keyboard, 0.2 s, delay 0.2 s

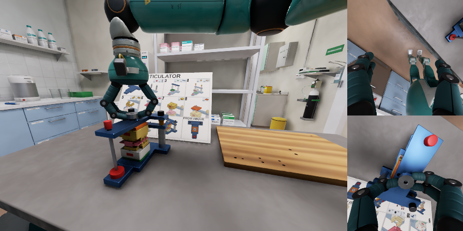R -106 84 292, 0 100 0, -98 0 -20, 21, tips 0 -19 129, 12 20 130, -12 18 129. L -326 -24 79, 0 100 0, 91 0 41, 126, tips 0 75 145, 12 -74 147, -12 -74 147. Base. Head -24 14. Camera 208, 0 25 97, 100 0 0

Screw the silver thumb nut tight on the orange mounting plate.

R> q1 z3 thumb 0 -4 1 index 0 4 1 middle 0 4 1
